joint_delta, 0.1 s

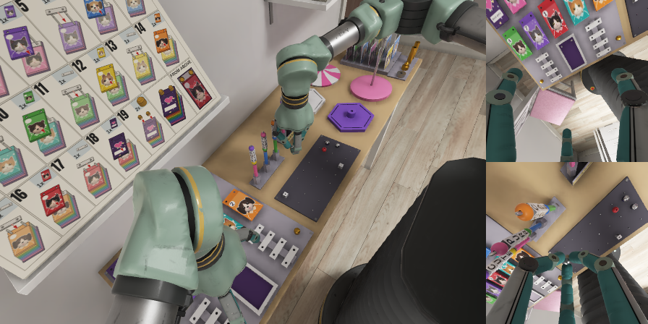R joints 94 28 -100 95 -115 95 23, 519 -113 143, 0 4 -100, -97 -25 -1, 9, tips 0 -12 146, 11 6 146, -11 7 146. L joints 109 55 -96 118 -114 114 -66, 421 270 257, 0 0 -100, 0 -100 0, 142, tips 0 82 147, 71 -41 147, -71 -41 147. Torso joints 343. Camera 282 303 699, 45 -42 -79, -79 -59 -14

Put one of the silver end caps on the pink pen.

R532460499436541509337491t500504498i495497497m505497497
